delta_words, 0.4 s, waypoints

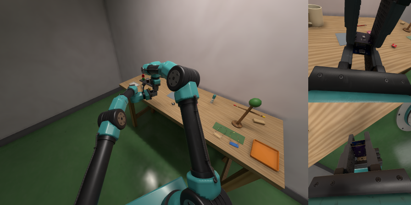R 10 491 763, 0 100 0, 36 0 -93, 25. L 10 532 763, 93 -2 36, 36 0 -93, 25. Camera 660, 0 65 76, 100 0 0

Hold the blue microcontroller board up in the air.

R up 15 near 1 tipaway 0 close 25 L down 6 tipaway 0 close 25
